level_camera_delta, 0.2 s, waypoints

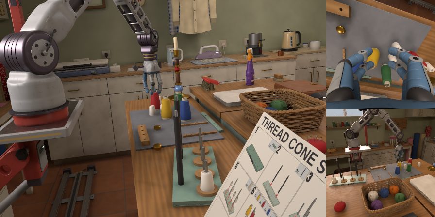R -73 310 1428, 0 100 0, -43 1 90, 35, tips 19 -25 146, 18 26 146, -18 26 146, -18 -26 146. Base. Camera 458, -2 27 96, 100 8 0

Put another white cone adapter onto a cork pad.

R489526549501503500501t499499500i500500500m500501500r500500500 B500500500
